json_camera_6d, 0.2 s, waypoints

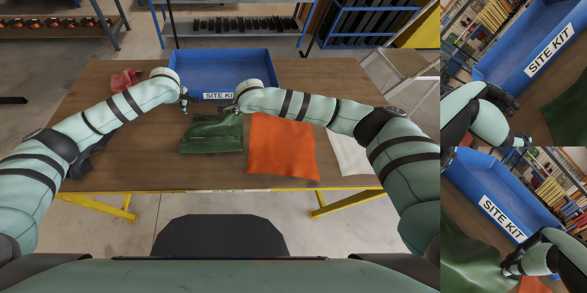R 60 -136 644, -5 46 89, 0 -89 46, 0, tips 12 35 106, 18 40 105, 4 42 106. L -129 -151 644, 3 52 85, 1 85 -52, 35, tips 11 -15 104, 19 -63 106, 3 -63 106. Base. Head 0 55. Camera 556, 0 -52 -86
{"right": {"position": [0.060, -0.136, 0.644], "rotation": [-0.999, -0.019, -0.047, -0.005, -0.887, 0.462], "gripper": 0.000, "thumb": [0.012, 0.035, 0.106], "index": [0.018, 0.040, 0.105], "middle": [0.004, 0.042, 0.106]}, "left": {"position": [-0.129, -0.151, 0.644], "rotation": [0.999, -0.025, -0.021, 0.010, 0.854, -0.520], "gripper": 0.035, "thumb": [0.011, -0.015, 0.104], "index": [0.019, -0.063, 0.106], "middle": [0.003, -0.063, 0.106]}, "base": [0.000, 0.000, 0.000], "head": [0.000, 0.959]}

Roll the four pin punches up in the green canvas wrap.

{"right": {"position": [0.059, -0.140, 0.678], "rotation": [-0.998, -0.021, -0.051, -0.005, -0.884, 0.468], "gripper": 0.000, "thumb": [0.017, 0.071, 0.087], "index": [0.014, 0.020, 0.093], "middle": [0.004, 0.030, 0.099]}, "left": {"position": [-0.122, -0.157, 0.672], "rotation": [0.999, -0.024, -0.022, 0.010, 0.857, -0.515], "gripper": 0.034, "thumb": [0.013, -0.016, 0.104], "index": [0.018, -0.063, 0.106], "middle": [0.002, -0.063, 0.106]}, "base": [0.000, 0.000, 0.000], "head": [0.000, 0.959]}
